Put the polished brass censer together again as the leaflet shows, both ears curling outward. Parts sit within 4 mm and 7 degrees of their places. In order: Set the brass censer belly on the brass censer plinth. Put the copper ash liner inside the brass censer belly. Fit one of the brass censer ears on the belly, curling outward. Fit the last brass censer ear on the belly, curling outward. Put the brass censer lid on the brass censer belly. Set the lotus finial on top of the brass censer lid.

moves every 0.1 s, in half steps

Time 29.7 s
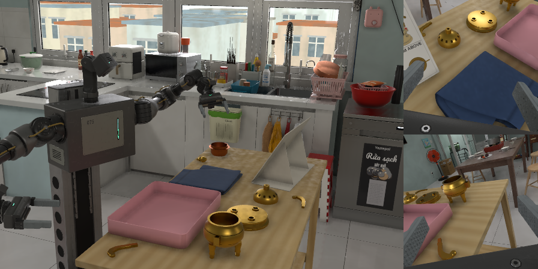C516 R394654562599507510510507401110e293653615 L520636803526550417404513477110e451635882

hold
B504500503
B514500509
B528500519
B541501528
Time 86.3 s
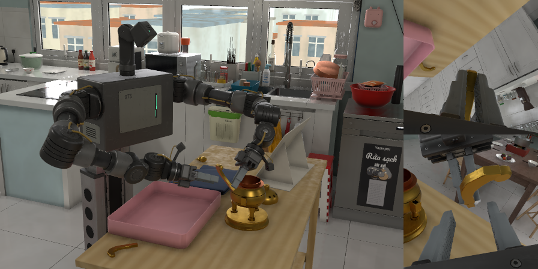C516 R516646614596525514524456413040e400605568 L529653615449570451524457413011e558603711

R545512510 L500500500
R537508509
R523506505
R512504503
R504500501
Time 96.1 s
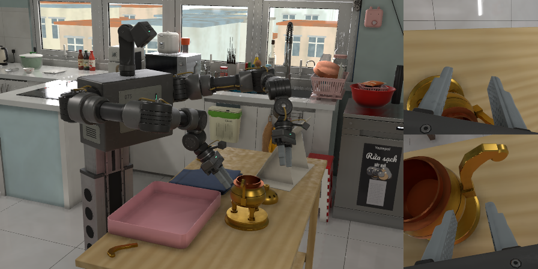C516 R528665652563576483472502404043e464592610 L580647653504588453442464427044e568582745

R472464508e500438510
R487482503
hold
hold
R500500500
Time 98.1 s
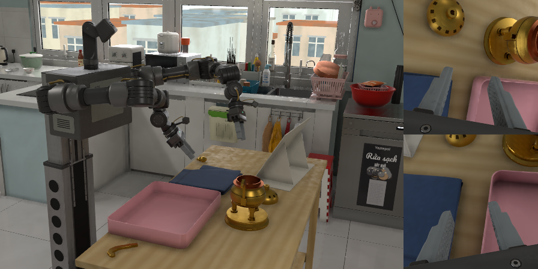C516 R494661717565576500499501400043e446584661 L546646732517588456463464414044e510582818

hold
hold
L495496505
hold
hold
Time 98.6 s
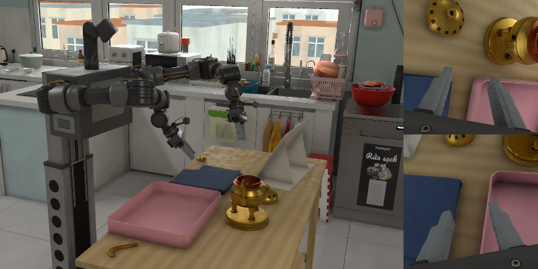C516 R494661717565576500499501400043e446584661 L547646732517588456463464414044e510582817

hold
R502500490504504501496 L491498504 B500500500
R501498480506510501500 L476494513
R500496463512518501500 L460490523
R500496449518524502500 L446494529
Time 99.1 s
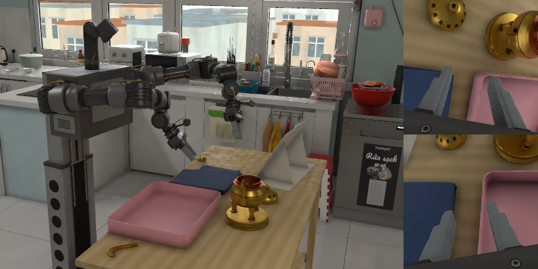C516 R495661711564577499489508401039e445584657 L541646735517588456463464414044e510581821

R498498438522528503500 L439500531
R495498433522530503500 L440506529
R491498432522532503500 L451506524
R485500433522532503500 L467506517
R480502436522532503500 L486504509
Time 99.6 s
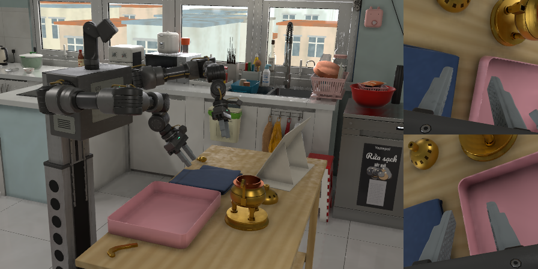C516 R492661694561579497462526411039e437586641 L529647741517588456463464414044e507583831

R480502436521532505500
R478502435521530505500
R476504435522530503500e458506443
R473504438522532503500e457506447
R471504440522532503500e454506448
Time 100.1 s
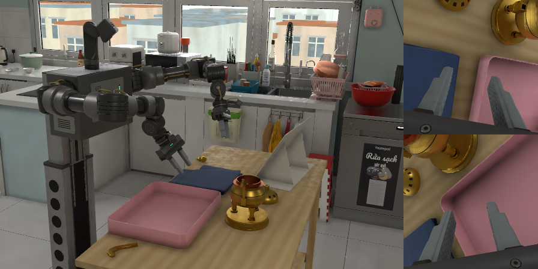C516 R486662677557582496438540433039e427588626 L529647741517588456463464414044e507583831

R471506440522530503500e449506447
R471508438522530503500e448510449
R469508439522532503500
R468508441522532503500
R466510441521532505500
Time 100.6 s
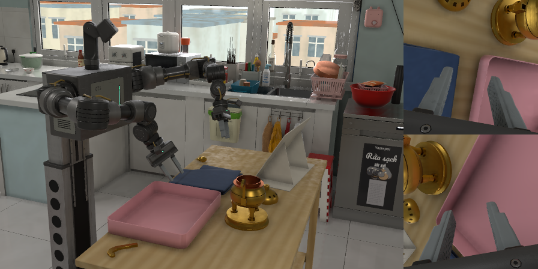C516 R479664662554584497422549462039e413591613 L529647741517588456463464414044e507583831

R466510441521532505500
R466510445522530503500
R466512445522530503500
R464514444524532503500
R463514446524532503500
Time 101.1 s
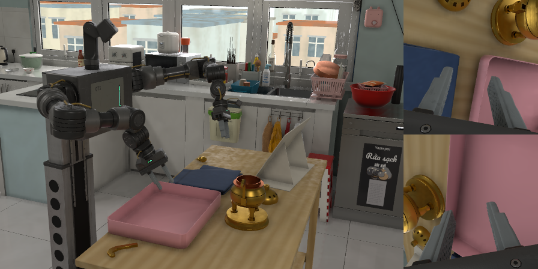C516 R470667647551586500414551496039e397595603 L529647741517588456463464414044e507583831

R461516446522532503500
R461516446522530503500
R461518448522532503500e431512478
R462518450522532503500e436506483
R460522452522532503500
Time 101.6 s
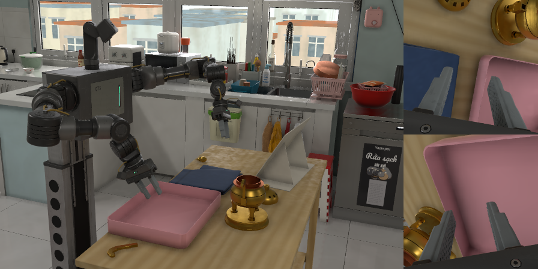C516 R460672633548587503416545531039e379599597 L529647741517588456463464414044e507583831

R458524451522532503500
R459524454522530503500
R459526454522530503500
R459528456522530503500
R458530459522532503500
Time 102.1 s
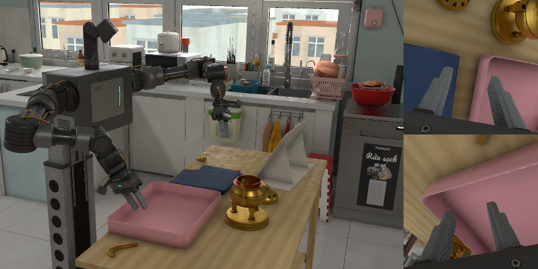C516 R449679621547588507428534561039e362603594 L529647741517588456463464414044e507583831

R458532461522532503500
R457536463522532503500
R456538467522530503500
R458540470522530503500
R458544476522532503500
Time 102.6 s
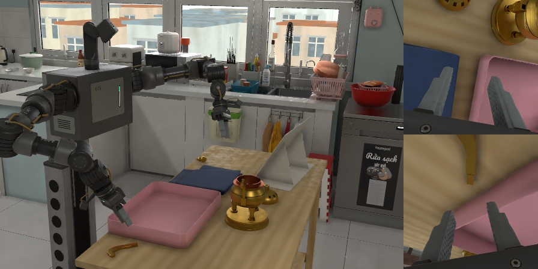C516 R438688612547587511448517584039e348607595 L529647741517588456463464414044e507583831

R459546480522532503500
R463546483522530503500
R466542488520526503500
R475532492514520503500
R482522496508512502500
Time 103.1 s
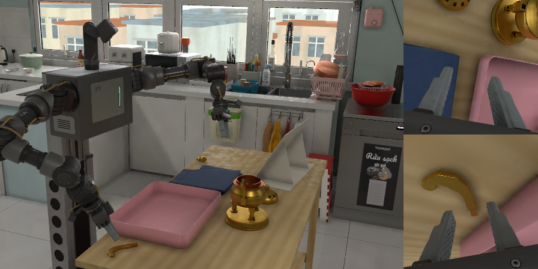C516 R430699609548587515469501595039e341610596 L529647741517588456463464414044e507583831

R492510498504506501500 L500500500
hold
hold
R508508502
R518516504e523504497
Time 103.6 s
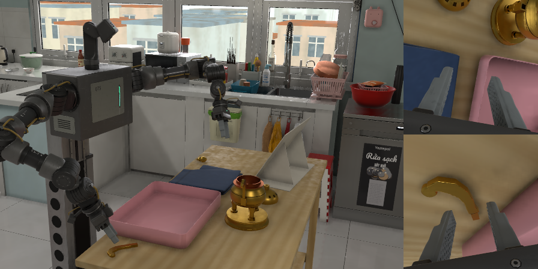C516 R430701609548587515470500596039e341610596 L529647741517588456463464414044e507583831

R528526504
R532530503
R529530507
R523524505
R513516505
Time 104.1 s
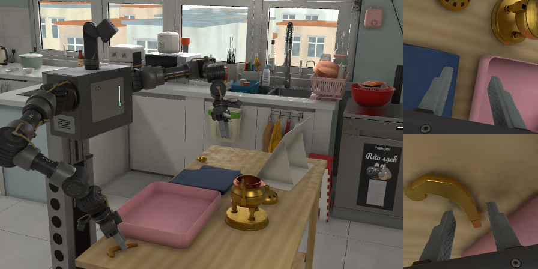C516 R437708610547587515470500595039e350614596 L529647741517588456463465414044e507583831

R507508504
hold
R502500500
R500500500500500500460
hold
hold
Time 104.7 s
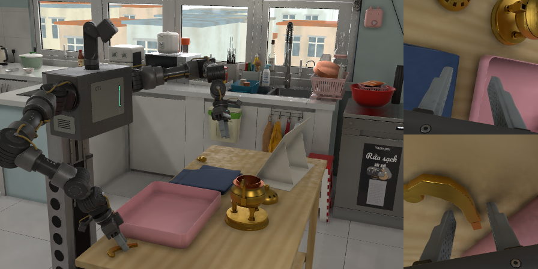C516 R437709610547587515470500596031e351615596 L529647741517588456463464414044e507583831

hold
hold
hold
hold
hold
R502492500
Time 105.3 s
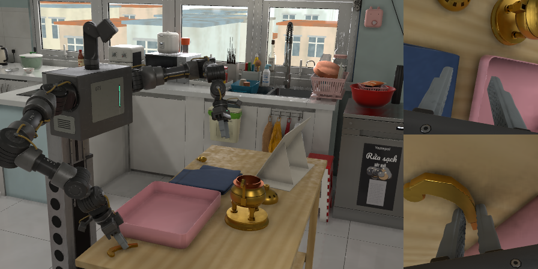C516 R437709610547587515470500596015e351615596 L529647741517588456463464414044e507583831

R502484500
R500468500
R500454500498498500500
R507440497492492500500
R517432498485486501500
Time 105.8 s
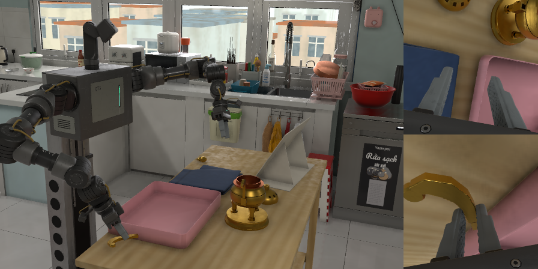C516 R439698610547587513467504594015e349611595 L529647741517588456463465414044e507583831

R526424496480480499500
R534420496473474500500
R539418499471472501500e536462494
R543420502471472501500e548460497
R546422505471474501500e554462498
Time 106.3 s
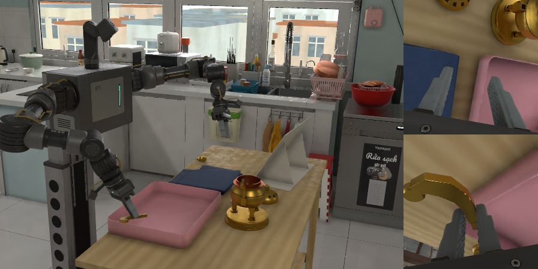C516 R448677610545589503446525581015e357603594 L529647741517588456463465414044e507582831

R550424507471472500500e557458501
R553428510471472500500e561464502
R556426513471472500500e568460508
R559434518471474501500
R563436521469474501500
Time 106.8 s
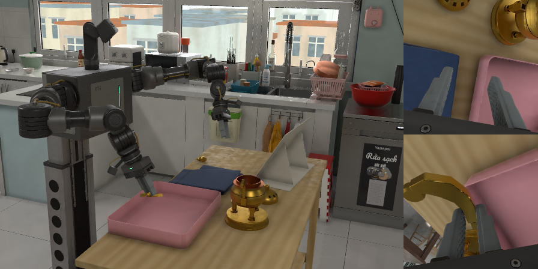C516 R462659613546588491429542556015e373592595 L529647741517588456463465414044e507583831

R566440526469472501500
R567444528471472500500
R569446530471472500500
R568450532471474500500e572456533
R571456537471474500500e574444542
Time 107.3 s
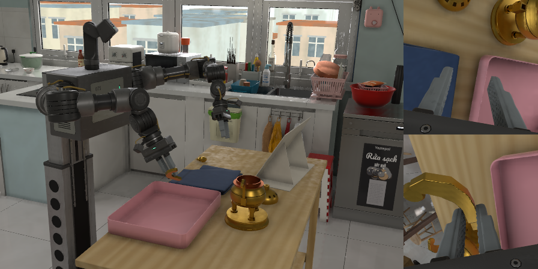C516 R480645621549585480419553525015e393582602 L529647741517588456463465414044e507583831

R573460540471474500500e572450545
R574464542469472499500e573460550
R574468542469472499500
R574472544471472500500
R574476546471472500500
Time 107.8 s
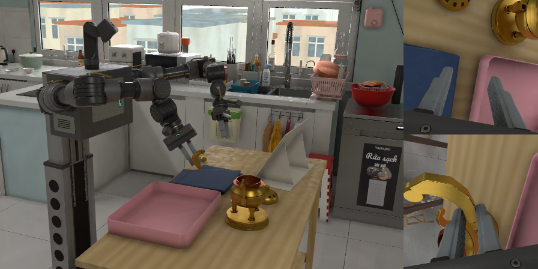C516 R500637632555579472417555489015e411573615 L529647741517588456463465414044e507583831

R575480548471474500500
R574484552471474500500
R574488554469472499500
R573492556469472499500
R571498556471474500500
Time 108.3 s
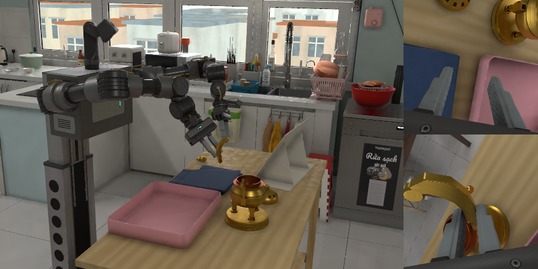C516 R519634646563570467424547455015e427571631 L529647741517588456463465414044e507583831

R571504558471472500500
R570508559471472500500
R568512561471472500500
R564518560471472500500
R562522562472472498500
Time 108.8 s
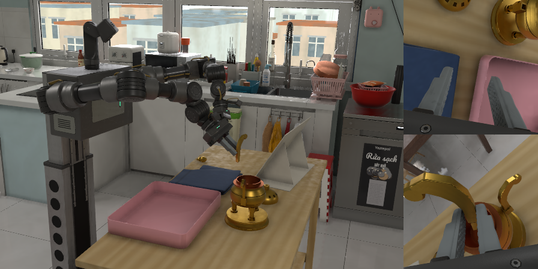C516 R538638661571562466439531428015e439574649 L529647741517588456463465414044e507583831

R557530563472472498500
R553536564471472500500
R545540562471474500500
R541546563471474500500
R532548557474474498500
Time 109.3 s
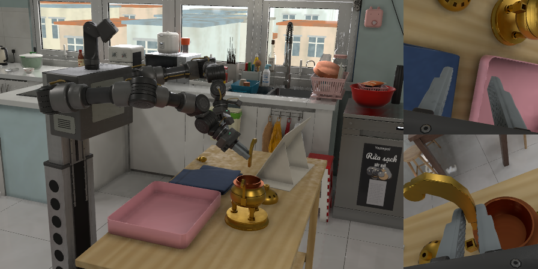C516 R550648678579554470459510409015e447583665 L529647741517588456463464414044e507583831

R523550551478476499500e513554525
R516548539482482500500e505558513
R510548527486486499500e506552510
R504544517492490498500e503538505
R500540508496496499500e500538500
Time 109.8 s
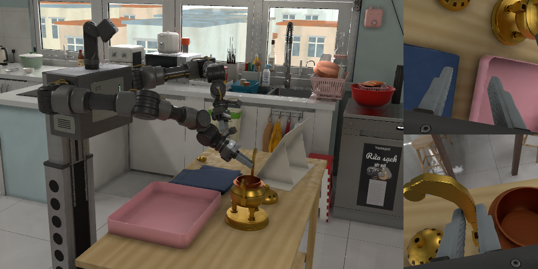C516 R554660686583549474471497404015e449596671 L529647741517588456463464414044e507583831

R500528502e499534496
R498518500500500500500
R498506500
R498502500
hold
hold
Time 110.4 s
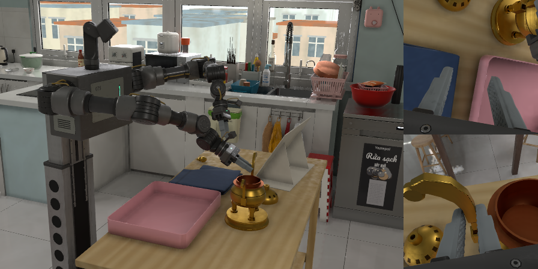C516 R554664686583549474471497404015e449601670 L529647741517588456463464414044e507583831

R500504502
R499508504502500499500
R497510503
R498506500
R498508500
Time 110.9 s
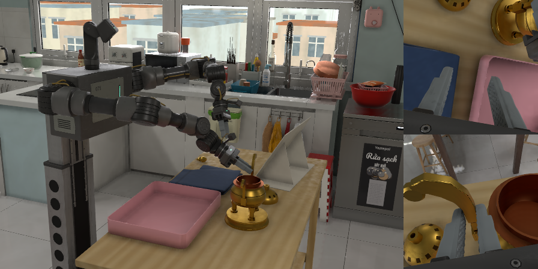C516 R554666686583549474471498404015e449602670 L529647741517588456463464414044e507583831

R500512500
R500518502
R500520500
R500520500
R498520501e497520495
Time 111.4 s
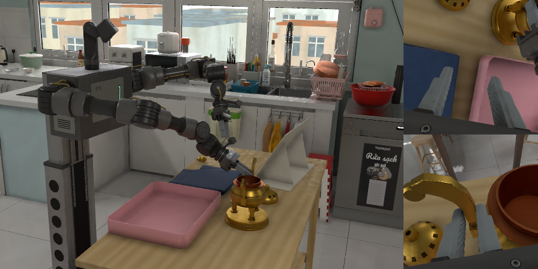C516 R554670686583549474471498404015e449605672 L529647741517588456463464414044e507583831

R498516501e496524493
R500508500e497516495
R500502500e499506498
hold
hold
